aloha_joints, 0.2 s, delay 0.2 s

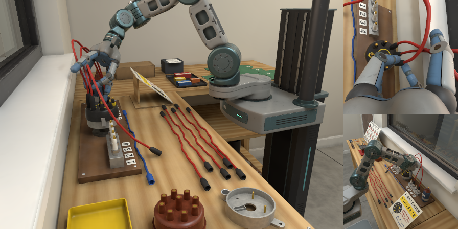R joints -15 51 20 101 -55 32 49, 685 7 1034, 52 48 -71, 71 -70 5, 8, tips 0 -14 156, 99 0 155, 0 14 156, -98 0 156. Torso joints 574. Base. Camera 755 963 1283, -32 -88 -36, -94 34 -2
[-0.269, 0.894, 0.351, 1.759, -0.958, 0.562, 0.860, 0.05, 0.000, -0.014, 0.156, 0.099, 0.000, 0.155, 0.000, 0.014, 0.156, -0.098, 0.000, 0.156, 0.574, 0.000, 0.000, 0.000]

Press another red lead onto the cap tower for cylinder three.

[-0.274, 0.900, 0.365, 1.776, -0.943, 0.543, 0.832, 0.00, 0.000, 0.009, 0.141, 0.098, 0.000, 0.156, 0.000, -0.021, 0.131, -0.098, 0.000, 0.156, 0.574, 0.000, 0.000, 0.000]
